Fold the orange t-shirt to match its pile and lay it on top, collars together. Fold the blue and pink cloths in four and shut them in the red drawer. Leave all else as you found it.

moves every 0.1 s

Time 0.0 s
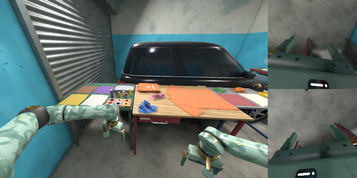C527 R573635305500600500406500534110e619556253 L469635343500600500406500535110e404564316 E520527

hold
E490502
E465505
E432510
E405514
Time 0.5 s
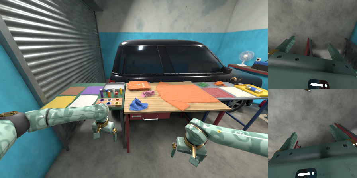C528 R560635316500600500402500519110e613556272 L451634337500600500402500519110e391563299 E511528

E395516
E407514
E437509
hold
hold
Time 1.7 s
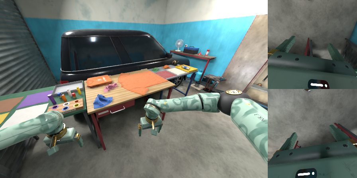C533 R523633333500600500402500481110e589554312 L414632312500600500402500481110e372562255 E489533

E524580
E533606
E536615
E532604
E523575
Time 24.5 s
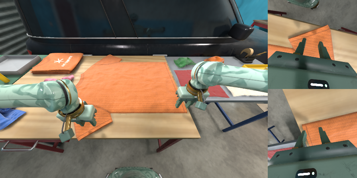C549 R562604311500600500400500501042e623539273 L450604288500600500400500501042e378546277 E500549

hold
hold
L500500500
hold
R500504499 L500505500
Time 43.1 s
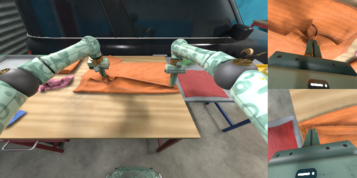C549 R562606351500591458400501501003e576546304 L450601369500599514400500501004e410550301 E500549

R499488495 L501476489497500500500
R499488495e510497498 L501477489497500500500
R499489494e510497498 L501477488497500500500
R499489493 L501478487496500500500
R499489492 L502479485495500500500
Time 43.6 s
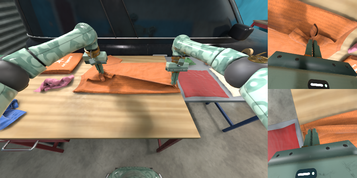C549 R561600348500591458400501501003e582543302 L451589363500600508400500501004e407544300 E500549

R499490491 L502480483494500500500
R499491489 L501481480494500500500
R498491488 L501481479494500500500
R498491488 L501481479493500500500
R498491487 L501482479493500500500
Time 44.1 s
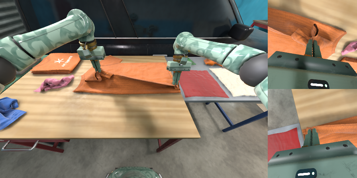C549 R560596343500591458400501501003e589539300 L451579353500600497400500500004e405536299 E500549

R499491488 L501482479493500500500
R499491488 L501482479493500500500
R499492487 L501483478494500500500
R499494487 L501486477494500500500
R498495486 L501491475493500500500
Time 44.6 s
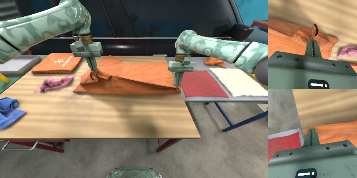C549 R560592336500591458400501501003e595536297 L451571342500599487400500500004e402528297 E500549

R498497485 L502496473493500500500
R498499485 L502499471494500500500
R498501485 L501501470494500500500
R499501485 L501502470494500500500
R499501485 L502503470493500500500e491503495
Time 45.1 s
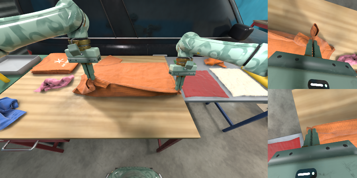C549 R559592329500591458400501501003e601535294 L452572326500597476400500500004e397525293 E500549

R499501485 L501504471493500500500e491504495
R499502486 L501505472494500500500
R499502487 L501507474495500499500
R499504488 L501510475495500500500
R499506489 L500513478495500500500
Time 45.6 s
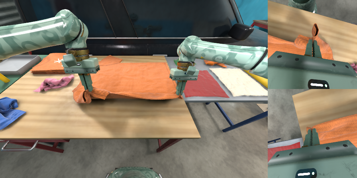C549 R558594322500591458400501501003e605535291 L452575313500594467400500500004e392527291 E500549

R499506490 L500514479495500500500
R499506490 L500514479495500500500
R499506490 L500514479496500500500
R500506490499500501500 L500514479496500500500
R500506490 L500514479496500500500
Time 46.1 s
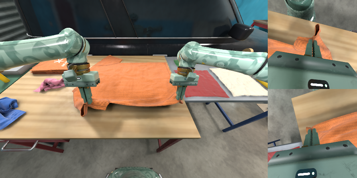C549 R558597317500591458400500501003e608537289 L452583302499591459400500501004e389531289 E500549

R499506491 L500514480496500500500
R499506491 L500513481497500500500
R500505491 L500513482497500500500
R500505491 L500513482498500500500
R500505490 L500512481498500499500
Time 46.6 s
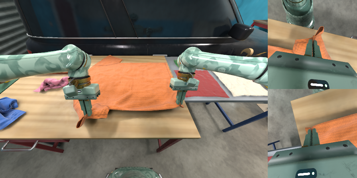C549 R557601312500590457400500501003e610539287 L452591292499589455400500501004e387536287 E500549

R500504487 L500510479498500500500e494512495
R499502481 L500507476498500500500
R499501476 L499504474498500500500
R499500473 L499501472
R499500471 L499500470498500500500
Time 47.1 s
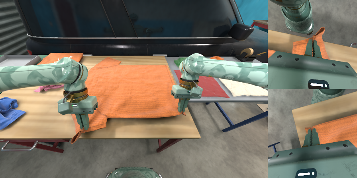C549 R557602303500591458400500501003e615540283 L452593281500588452400500500004e383540284 E500549

R499500470 L499500469
R498499469 L498500469
R498499469 L498499469498500500500
R499499471 L499499472
R499500482 L500499482
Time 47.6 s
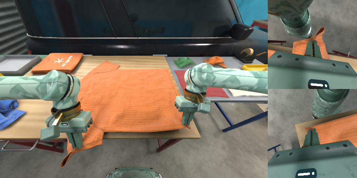C549 R556602286500591458400500501003e620540277 L451594264500587450400500501004e380541280 E500549

R500499493
hold
hold
R500500500
hold
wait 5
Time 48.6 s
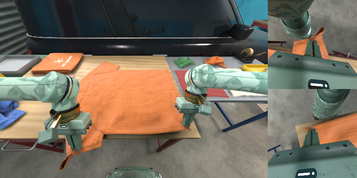C549 R556602286500590457400500501003e620540277 L451593264500587450400500501004e379541280 E500549

B498500500
B489500500
B474500500
B459500500
B453500500
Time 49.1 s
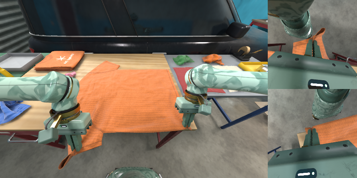C549 R556602286500590457400500501003e620540279 L451593264500587450400500501004e379541282 E500549

R500499498501500500500 B456500500
B468500499
B485500499
hold
hold
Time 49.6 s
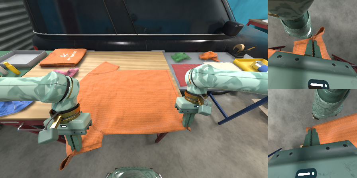C549 R556602286500591458400500501003e620540276 L451593263500587450400500501004e379541279 E500549

hold
hold
hold
hold
hold
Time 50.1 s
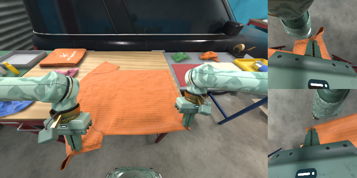C549 R556602286500591458400500501003e620540277 L451593264500587450400500501004e379541280 E500549

hold
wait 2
R500496503499500500500 L500492507502500500500
R500493507498500500500 L500485514504500500500
R499492509498500500500 L500482518505500500500
R499492509498500500500 L500482518505500500500
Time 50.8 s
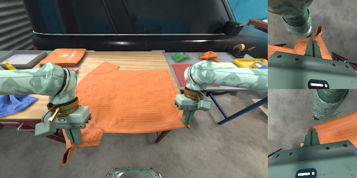C549 R556600288500590456400500501003e619538278 L451589268500589454400500501004e380537280 E500549

R500492509497499500500 L500483518504500500500
R500493509 L499484519505500500500
R500494510498500500500 L499485521506500500500
R500494510498500500500 L499485521507500500500
R500495510497500500500 L500487522507500500500
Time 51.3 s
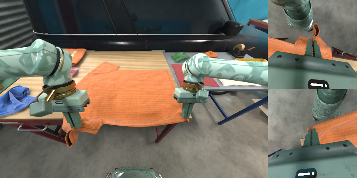C549 R556596294500588452400500500003e616536281 L451580279500593463400500500004e380530280 E500549

R500496510 L499488523507500500500
R500496510498500500500 L499489523507500500500
R500496510498500501500 L499490523507500501500
R500497510498500500500 L499493523
R500498509498500500500 L499495523502500500500
